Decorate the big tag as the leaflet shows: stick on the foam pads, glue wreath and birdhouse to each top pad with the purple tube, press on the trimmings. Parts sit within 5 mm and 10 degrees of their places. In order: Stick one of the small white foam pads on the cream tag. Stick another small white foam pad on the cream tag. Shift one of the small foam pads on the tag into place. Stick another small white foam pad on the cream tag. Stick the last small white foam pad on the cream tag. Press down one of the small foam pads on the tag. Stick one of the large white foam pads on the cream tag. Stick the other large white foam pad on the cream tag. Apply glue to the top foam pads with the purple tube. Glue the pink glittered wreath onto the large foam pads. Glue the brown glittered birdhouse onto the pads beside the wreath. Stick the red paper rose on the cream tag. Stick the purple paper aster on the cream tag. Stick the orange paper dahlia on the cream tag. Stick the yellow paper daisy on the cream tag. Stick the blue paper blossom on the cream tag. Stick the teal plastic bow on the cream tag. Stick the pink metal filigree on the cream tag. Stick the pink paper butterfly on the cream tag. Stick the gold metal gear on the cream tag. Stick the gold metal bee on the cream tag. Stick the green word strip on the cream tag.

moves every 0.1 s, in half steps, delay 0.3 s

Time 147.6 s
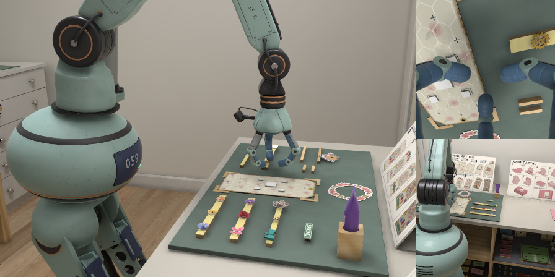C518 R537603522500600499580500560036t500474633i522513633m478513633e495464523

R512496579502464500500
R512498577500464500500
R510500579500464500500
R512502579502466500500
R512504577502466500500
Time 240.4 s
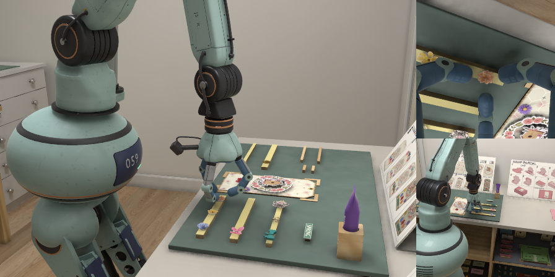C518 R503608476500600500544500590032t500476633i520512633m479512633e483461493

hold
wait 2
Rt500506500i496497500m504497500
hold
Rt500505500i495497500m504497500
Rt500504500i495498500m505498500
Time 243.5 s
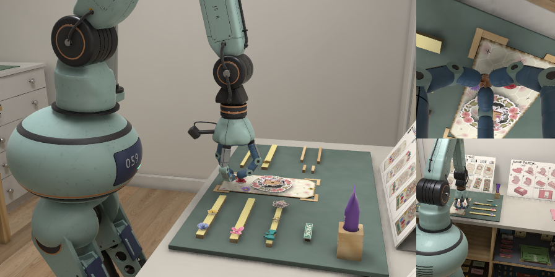C518 R512606497499600500544501590012t500486633i512506632m488507632e488460507

hold
R500506500
R500510502500502498500t500502498i497500499m502499499
R500512502
R500514502500502500500
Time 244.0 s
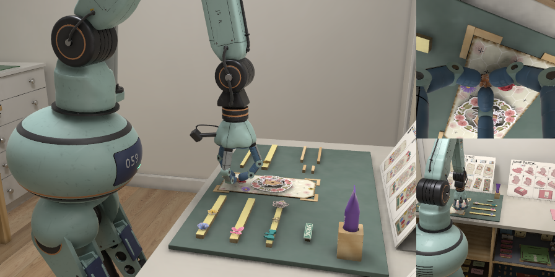C518 R512607498500600500544500590012t500486633i512506632m488507632e489461507

R502512500
R502508500
R500504500
hold
R498502500
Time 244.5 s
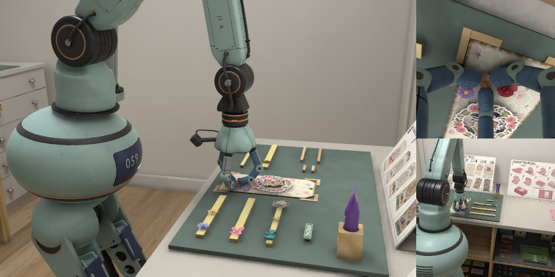C518 R513610498500600500545500589012t500486632i512507633m487508632e491463506

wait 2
Rt500501499i498500499m501499499
Rt500500501i500499500m501500500
Rt500498500i502501500m498501500
Rt500495500i504502500m496502500
hold
Rt500498500i503502500m498501500
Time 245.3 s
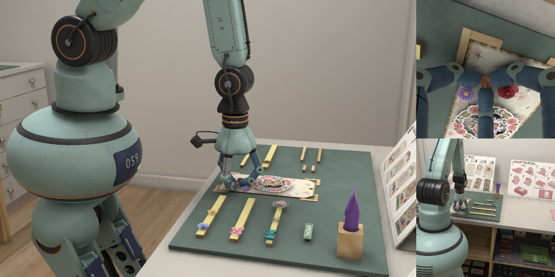C518 R513610498500600500545500589013t500486632i512507633m487508632e491463506

hold
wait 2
R500498500t500499500
R500494500
R500490500
R500490500
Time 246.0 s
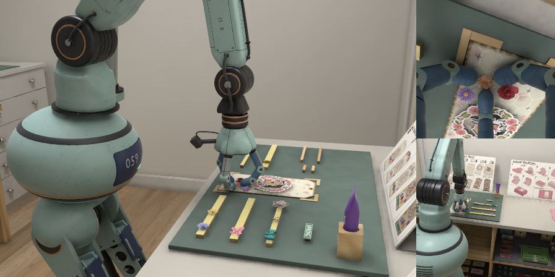C518 R512610498500600500545500589021t500482632i516509633m484509632e491463506

R500490500
R502494500
hold
R500500500
hold
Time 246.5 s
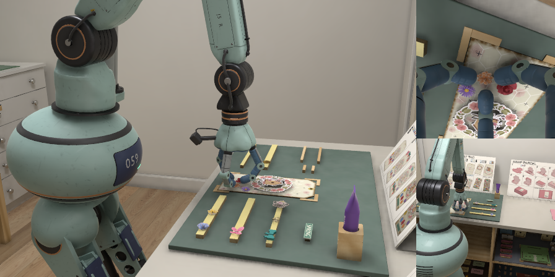C518 R512608498500600500545500589022t500481632i516509633m484509632e489461507

hold
R502500502t500505500i496498500m504498500
R505500506
R503500508i496498500m504498500
R503500506t500504500i496497500m504497500
R502502504i496497500m504497500
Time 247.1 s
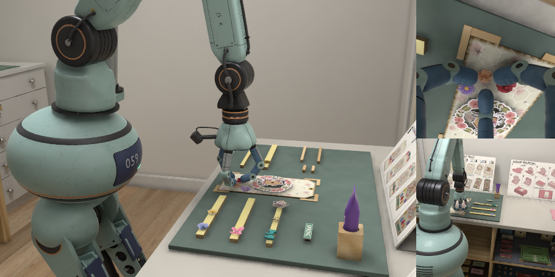C518 R513608498500600500545500589016t500484632i514508633m486508632e490461507

Rt500504501i496497500m504497500
R500504500t500504501i495498500m504498500
R500508500t500504500i495498500m504498500
R500512500t500505500i496498500m504498500
R500514500t500501500i498499499m502499499
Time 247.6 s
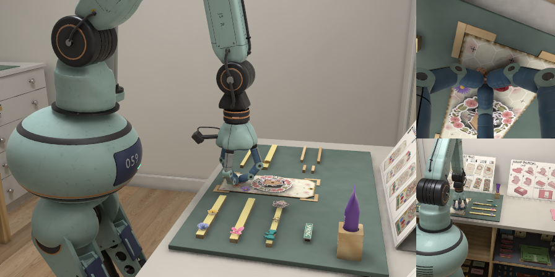C518 R513608499500600500545500589003t500490633i508504633m492504633e490462507

Rt500503499i495497496m505497497
Rm505497496
R500512500
hold
hold
hold
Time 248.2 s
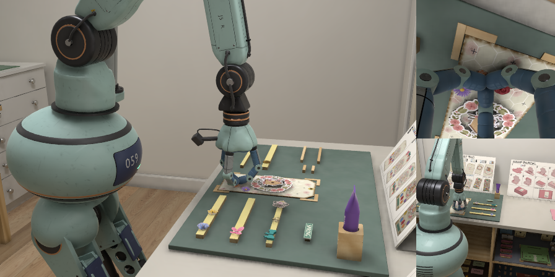C518 R513609499500600500545500589000t500493631i506504632m494504632e491463507

hold
R500504500t500501500i497498497m502498498
R500496500t500493501i504502499m496502500
R500492500t500485504i512506501m488507501
R500490500t500484502i514508501m486508501
R497486492
R492480481500498500500
R484476459500496500500
R476476438500494500500
